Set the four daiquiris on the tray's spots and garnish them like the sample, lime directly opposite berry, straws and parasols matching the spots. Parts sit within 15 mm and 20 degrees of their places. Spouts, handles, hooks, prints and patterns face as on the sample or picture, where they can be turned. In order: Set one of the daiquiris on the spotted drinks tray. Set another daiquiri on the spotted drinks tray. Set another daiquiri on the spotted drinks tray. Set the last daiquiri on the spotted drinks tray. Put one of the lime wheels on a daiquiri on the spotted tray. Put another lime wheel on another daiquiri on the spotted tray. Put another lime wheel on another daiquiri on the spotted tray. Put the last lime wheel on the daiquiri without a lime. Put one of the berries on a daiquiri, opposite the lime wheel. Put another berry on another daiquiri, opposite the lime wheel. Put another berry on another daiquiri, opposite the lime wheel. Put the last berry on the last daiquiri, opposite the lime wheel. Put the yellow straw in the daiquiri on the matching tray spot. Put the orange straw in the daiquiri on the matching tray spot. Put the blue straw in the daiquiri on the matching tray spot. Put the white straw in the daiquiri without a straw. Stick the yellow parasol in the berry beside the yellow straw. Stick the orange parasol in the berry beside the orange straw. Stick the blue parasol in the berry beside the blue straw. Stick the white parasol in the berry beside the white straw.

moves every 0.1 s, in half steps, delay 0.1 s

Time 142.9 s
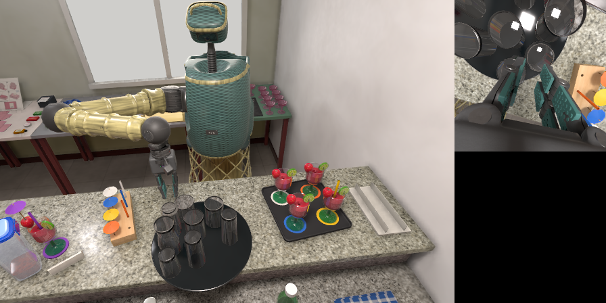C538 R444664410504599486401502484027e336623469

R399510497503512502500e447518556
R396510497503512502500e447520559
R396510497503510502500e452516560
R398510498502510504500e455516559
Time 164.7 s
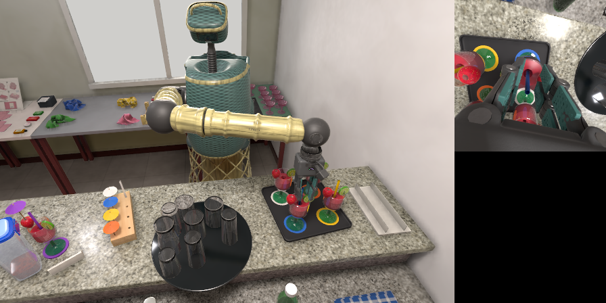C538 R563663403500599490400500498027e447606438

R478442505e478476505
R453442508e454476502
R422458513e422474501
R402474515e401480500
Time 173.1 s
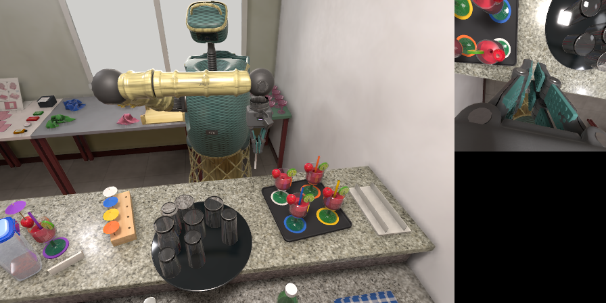C538 R528638437500600491400500498007e406584449

R603488504e602492499
R595500502e593500498
R582512501e578506499
R552524499e549510497
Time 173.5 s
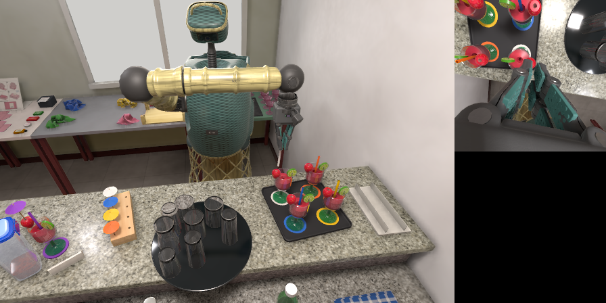C538 R550636438500600491400500498007e428583448

R522528499e522512495
R503518499
hold
hold
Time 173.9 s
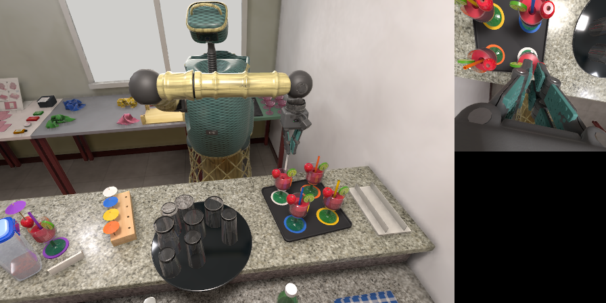C538 R555641438500600490400500498007e435585447

hold
R498512499
R497526498
R497542498e500520488
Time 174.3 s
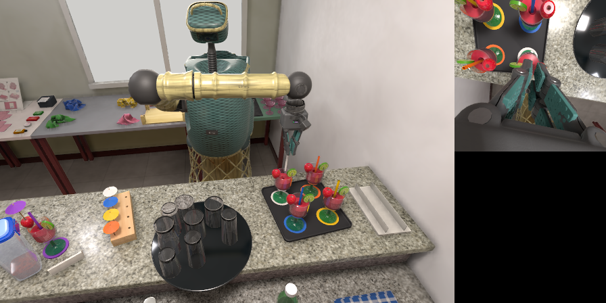C538 R555643438501600490400500498007e435585447

R498554499e499526486
R500556500e501524487
R500548500e502520489
R499544502e504518490
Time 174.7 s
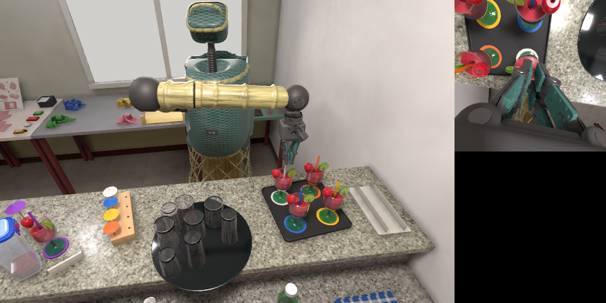C538 R555654437500600490400500498007e435590444

R499546502e504520490
R500542500e502518492
R501534498e503512495
R500520500e502508497
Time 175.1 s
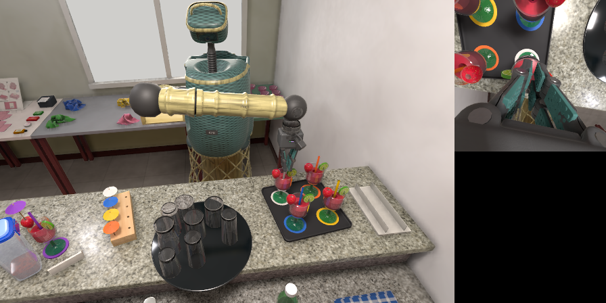C538 R555662437500600490400500498007e435593442

hold
hold
hold
R500504500500500500540
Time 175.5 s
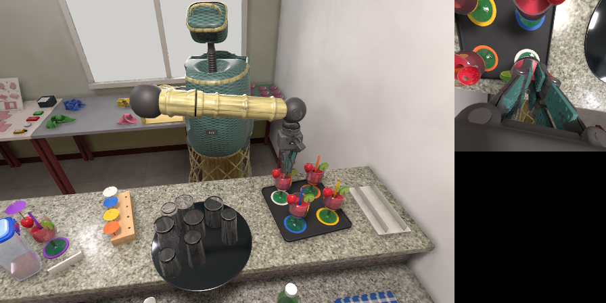C538 R555664438501600490400500498007e435594442

R500504500500500500540
R500500500499500502540
R502498501499500502535
hold
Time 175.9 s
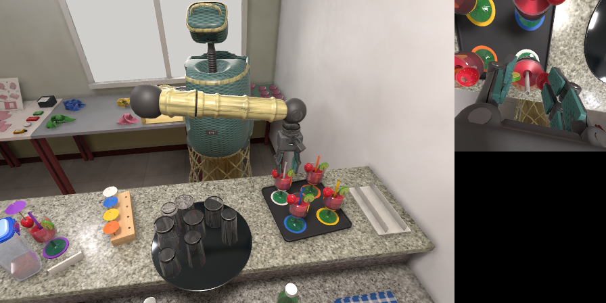C538 R555664437500599490400500498057e435594442

hold
R500496500
R500482500
R496466500e491488504
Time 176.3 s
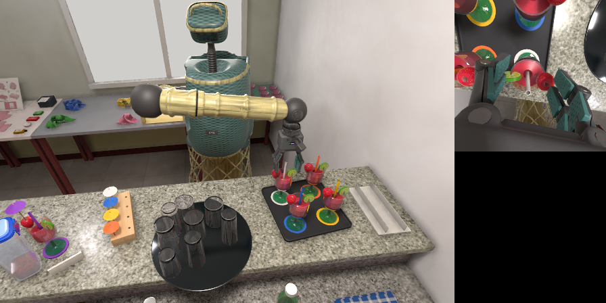C538 R555664437500599490400500498070e436594442

R476456497500498500500e472486504
R454458491e450484505
R425470485498496499500e422488504
R404484481497494498500e401494505
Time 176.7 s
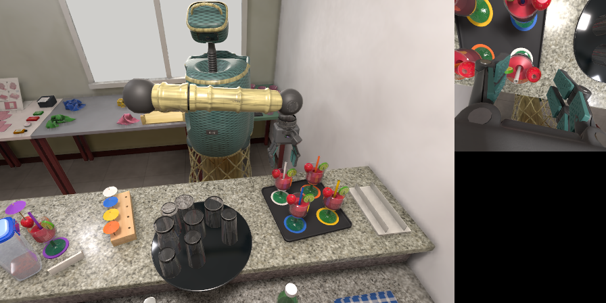C538 R548655436500599489400500497070e430591443

R395494480496494500500e393500507
R392498481496494500500e392506509
R395502480496494500500e394510512
R396506478496494500500e396512516
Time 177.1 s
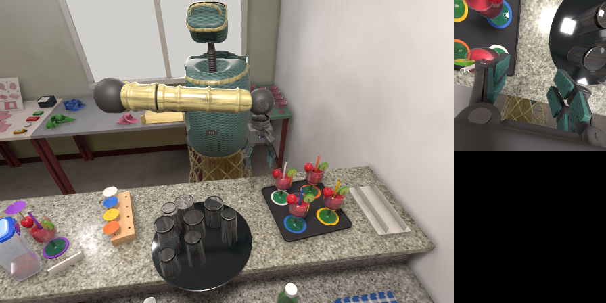C538 R524654432502599486400501492070e407590445

R395508480497494501500e396516521
R395508480497494501500e398520524
R397510481494494501500e398522529
R398512479494494501500e400524533
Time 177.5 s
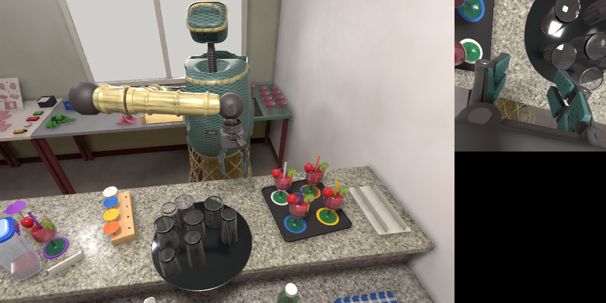C538 R501655428504598483401502487070e383594450

R398514479496494500500e399526539
R398516479497494501500e402530541
R395518480496494500500e404534546
R397520481496494500500e406534550
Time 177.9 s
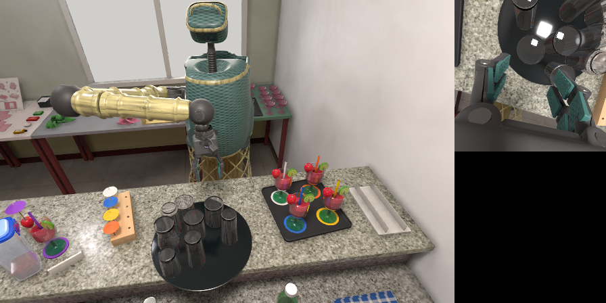C538 R478659423505598479402501482070e360600458

R398518479494494501500e411536553
R398520479494494501500e416538556
R399520481496494500500e418540560
R399520481496494500500e424538563
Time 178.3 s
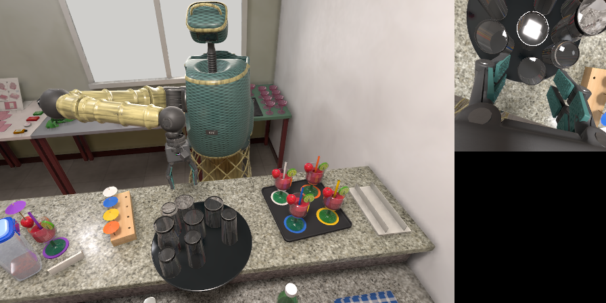C538 R455663419507597476403501477070e340609470

R398520479496494500500e426540567
R398520479496494500500e431540570
R399520481496494500500e438540570
R399522481494494501500e444540569
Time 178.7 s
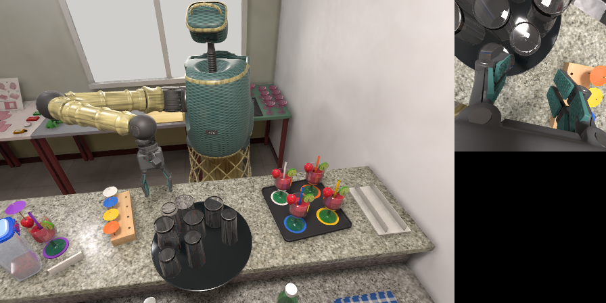C538 R432668415509596473404501472070e323618486

R398520479494494501500e447538571
R397520481496494500500e451538573
R399520481496494500500e457534570
R401522482496494500500e464530567
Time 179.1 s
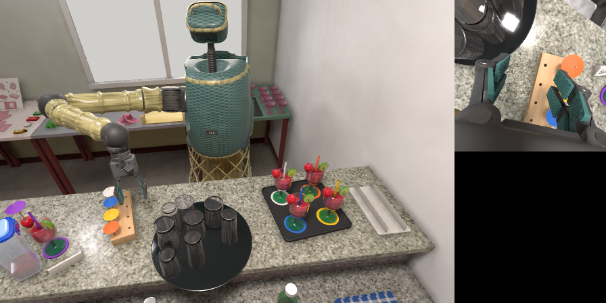C538 R409673411511595470406501467070e311627502

R408522481496496500500e471528559
R421522484497496501500e479524546
R444522489e486518531
R469520493e492512516
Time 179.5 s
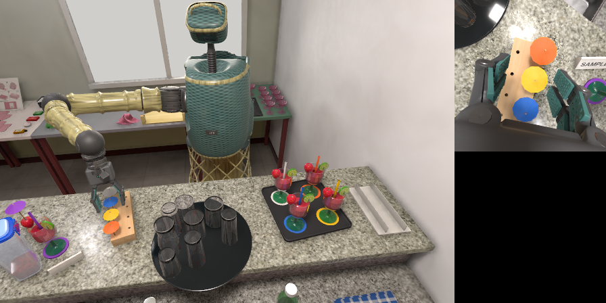C538 R389678407513594468407500464070e304633515

R488514497e496510507
Re498502503
hold
hold
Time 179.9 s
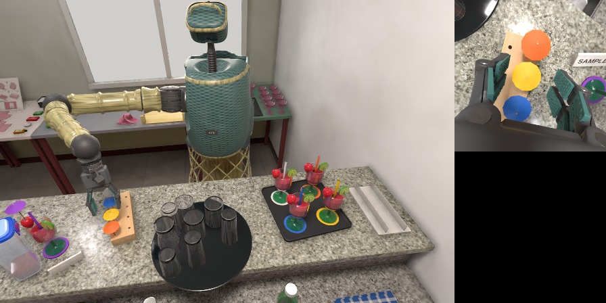C538 R386681406512594468407500464070e303635517

R504510500
R506524501
R506536501
R503542502
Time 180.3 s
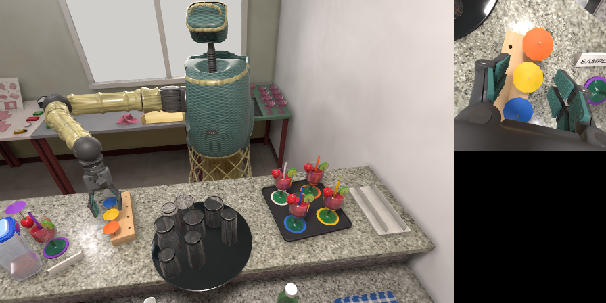C538 R387684407512594468407500464070e303635517

R502536501
R500528500
R502514501
hold
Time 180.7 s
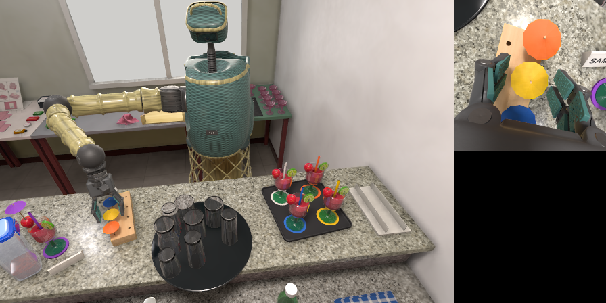C538 R387692407512594468407500464070e303637517

hold
hold
R503498499498500499480
hold
hold
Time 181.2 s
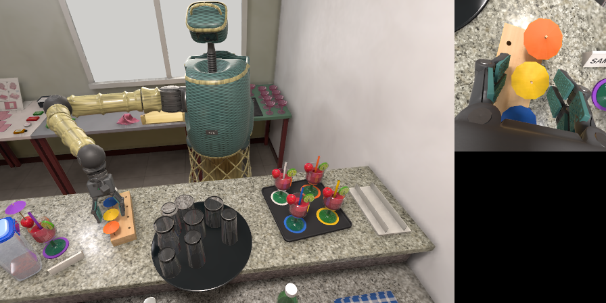C538 R387691407512594468407500464068e303637517

hold
R502496501
R500484500
R500470500e500500500
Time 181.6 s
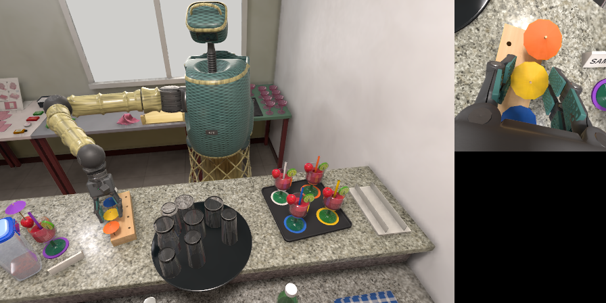C538 R387691407513594468407500464053e303637518

R504454500
R511442502
R532430505
R561432512
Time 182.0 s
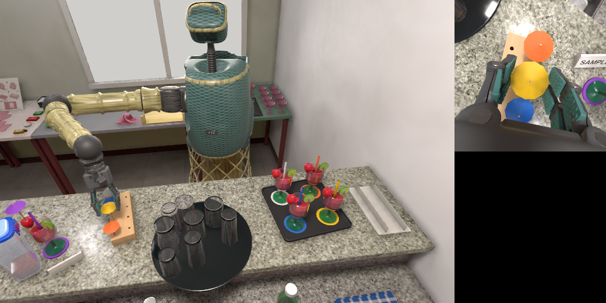C538 R388680407513594467407500464053e303635517

R584444516e524468454
R597460517e526474446
R602474518e532472440
R602478518e539466437
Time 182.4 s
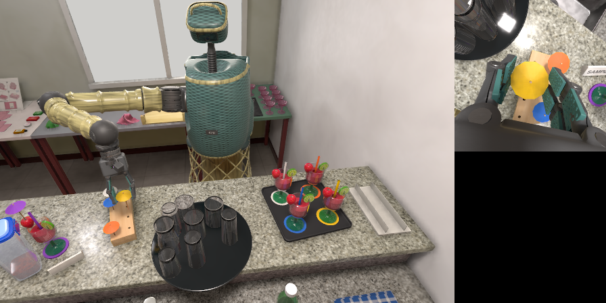C538 R407669410512594467407500464053e308629508

R601476519e540466438
R602476521e543466437
R602478521e548464438
R602478521e553464436
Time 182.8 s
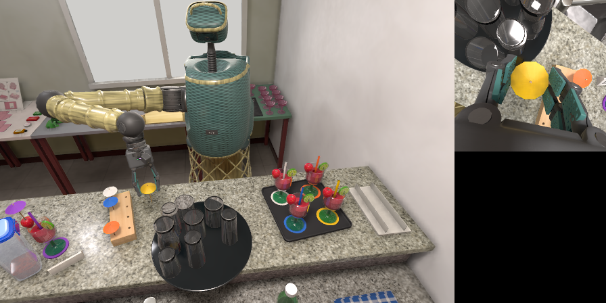C538 R429664414512594467407500464053e317621494

R602476518e558462437
R602476518e564458438
R603478519e569462437
R603478519e573464439
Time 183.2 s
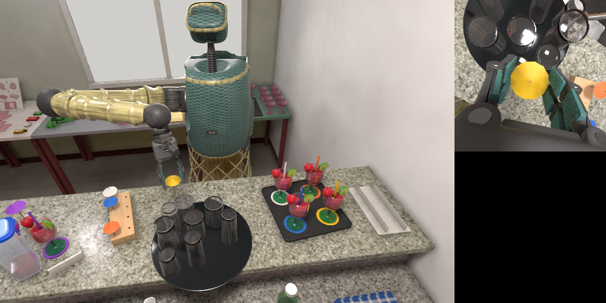C538 R451659418512594468407500464053e330612480

R601478515499500497500e574464444
R602480513e580464446
R603482512e585466446
R605482508e590468449
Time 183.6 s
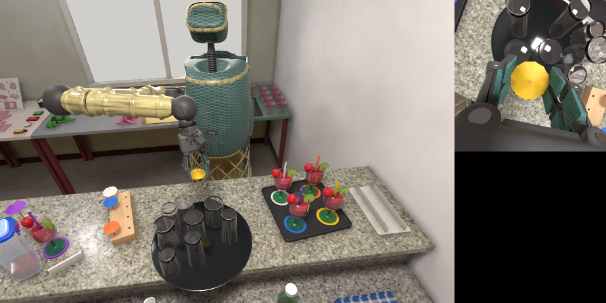C538 R474654421513594467407500464053e347603467

R605484505e591468455
R604484503e594472457
R604484503e595476460
R605488501e597480464
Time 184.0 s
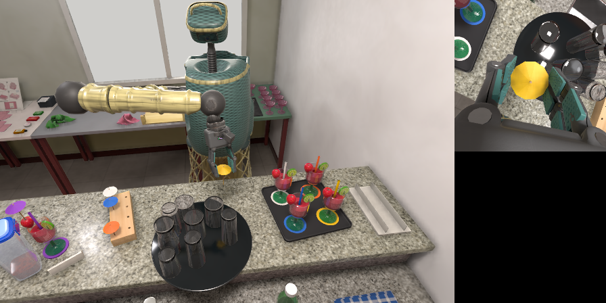C538 R497651422513594467407500464053e368596456

R605488497e597482468
R605490494e597484472
R606490492499500497500e599488476
R604492491e599492481
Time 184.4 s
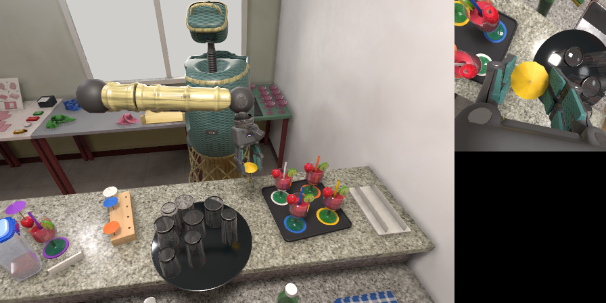C538 R521648421513594468407501464053e390592448

R602492490e599494483
R603492488e597496487
R603492488e600498491
R604494487e601500496
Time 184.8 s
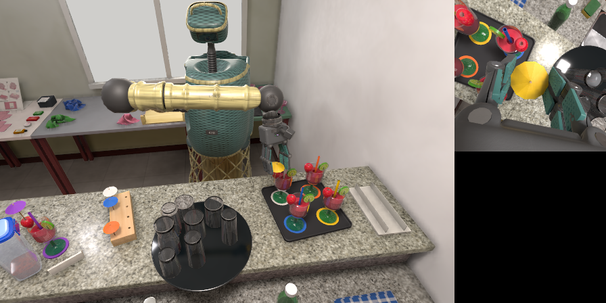C538 R544646418514594468407501464053e413590444

R604492487e599502500
R603492488e599504502
R603492488e599506507
R602494490497500498500e599508511
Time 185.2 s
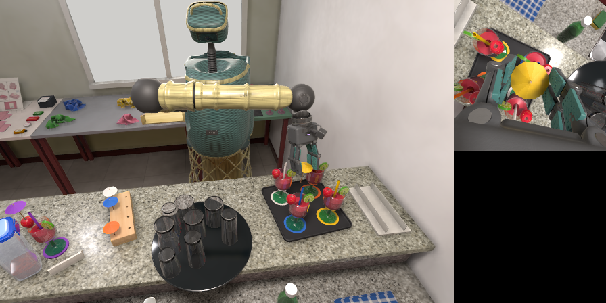C538 R567645416514594468407501464053e436591444

R595496490e592512514
R582500489e580514514
R559506492
R535512493
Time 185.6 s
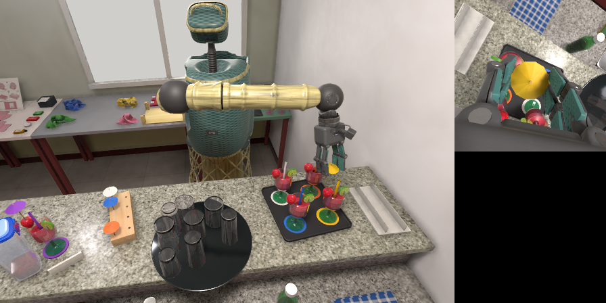C538 R587644414514593467407501464053e458593447

R512508496
R501502498
hold
hold
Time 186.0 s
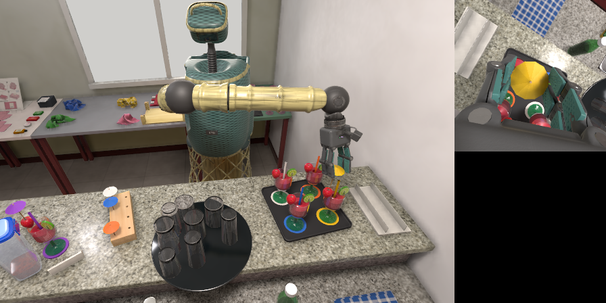C538 R590646413514593467407501464053e463594448

hold
hold
R498500499
R496500500
hold
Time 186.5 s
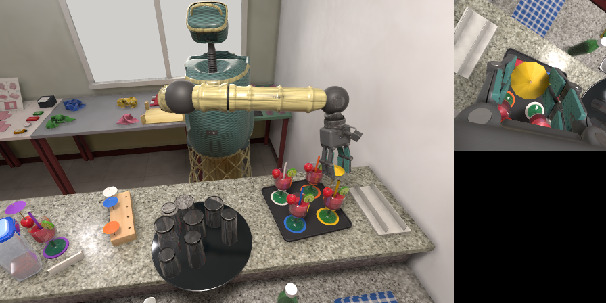C538 R590646413514593467407502464053e462594448

hold
hold
R501514503501500498490
R498528503500500496490e487516487
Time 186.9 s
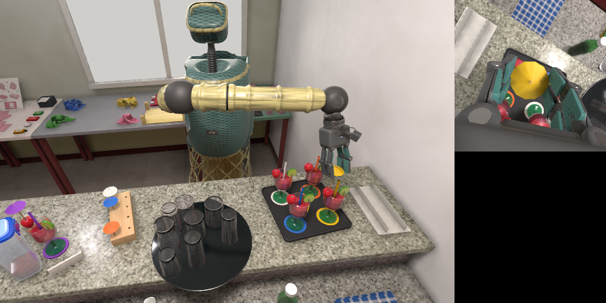C538 R589646413514593467407502464053e462594448

R496532502500500496490e488520485
R497530501
R502530501
R502526501
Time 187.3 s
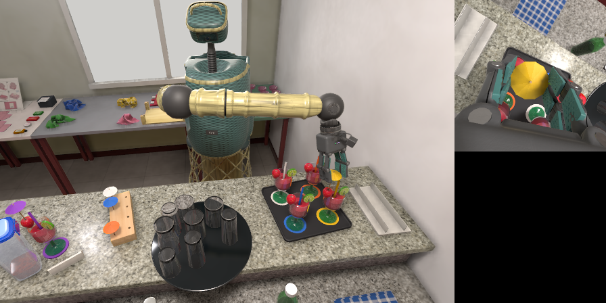C538 R589652413517593467407504464052e460597445

R502516501
hold
hold
R501506498500500500518
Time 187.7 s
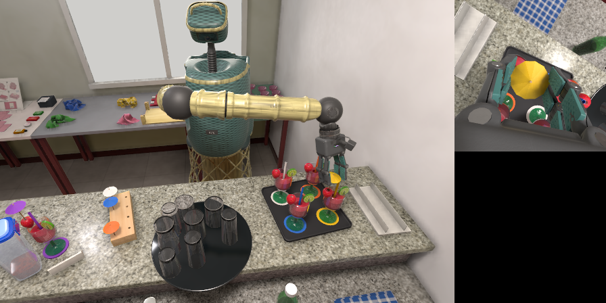C538 R589655413517593467407504464052e460598445

hold
hold
hold
R499496502
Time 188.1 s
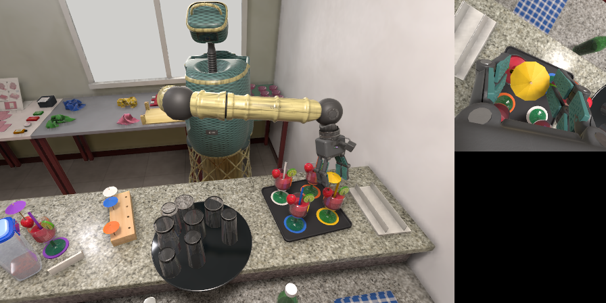C538 R589656413517593467407504464070e460598445

R499480502
R497464501e498490503
R485456498e485486502
R465456495e467480501
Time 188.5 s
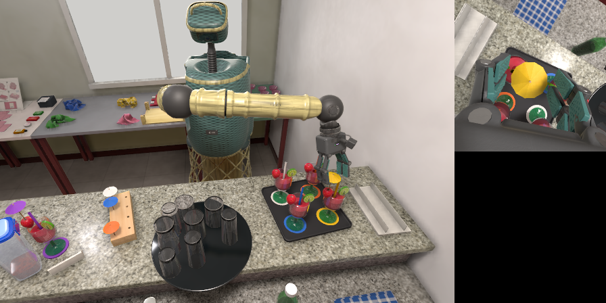C538 R589652413517593467407504464070e460597445

R433466491e436480494
R407480490e412486486
R395492487502500501500e401492486
R393498486e399494489
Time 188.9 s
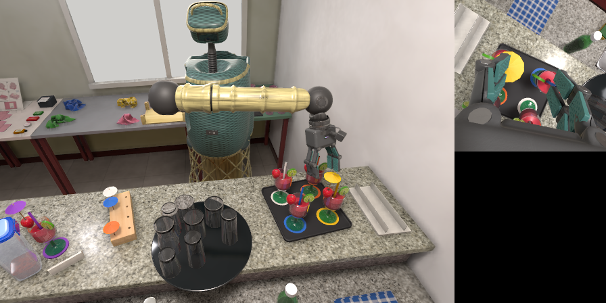C538 R576645412517593466407504464070e447593444

R395502487501500503500e399498492
R396502490e400500495
R394504489e400504499
R393502486e401504505
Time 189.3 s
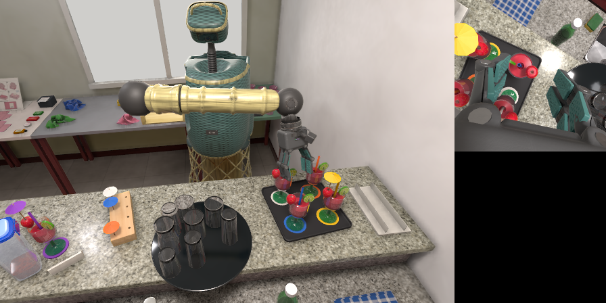C538 R553645409516593466407503464070e424592443

R393502486e401506508
R395502487502500504500e404508511
R395504487e403510516
R395504487e404512519
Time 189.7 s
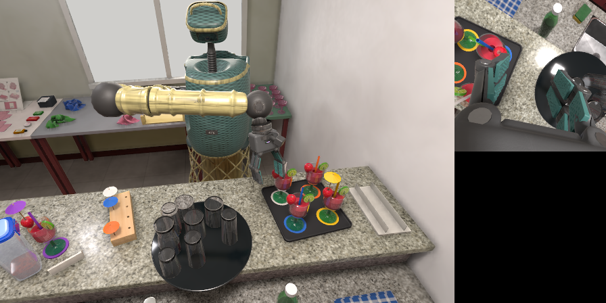C538 R529645407516593467407503464070e402594444

R395504487e405514521
R397508488e407518525
R397512488e408522528
R397514488501500503500e411522530
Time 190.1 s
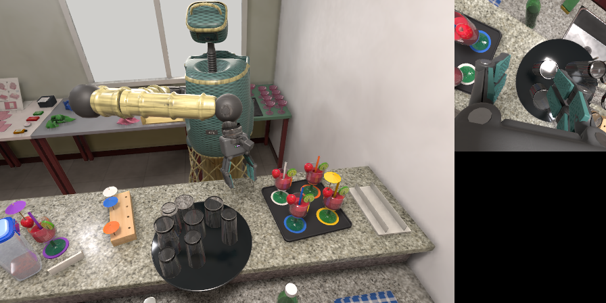C538 R506647404515593467407503464070e380597449

R397514488e414522534
R399518489e416526538
R400520488e419528540
R400522488e423528542
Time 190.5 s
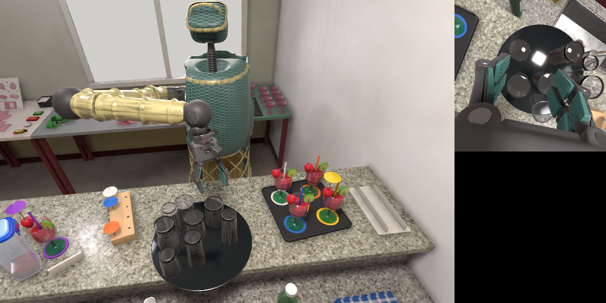C538 R483650402515593467407502464070e360603457

R400524488501500503500e424530543
R400528488e428534545
R401530489e431534547
R401530489502500501500e435534549
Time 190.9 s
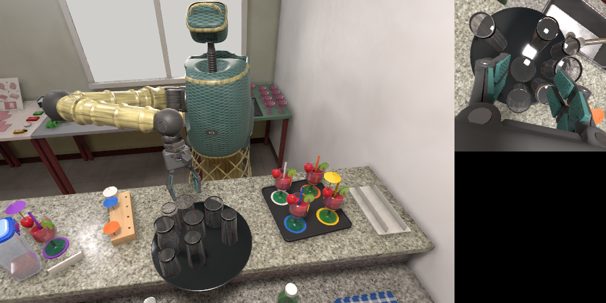C538 R460656399514593467407501464070e343610467

R401530489e439534550
R401532489e439534554
R402530487e443532554
R401530489501500503500e449532553
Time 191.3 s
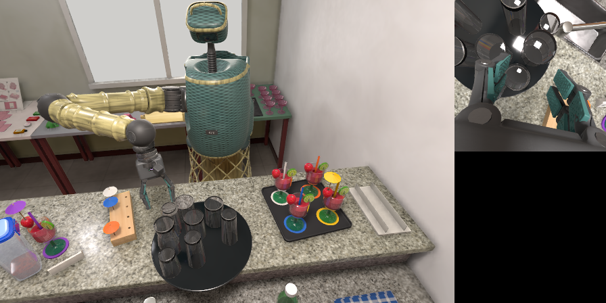C538 R438663397514594468407501463070e328618479

R403532490e454532552
R401532489e455532554
R404530488e458532554
R404530488e464528551
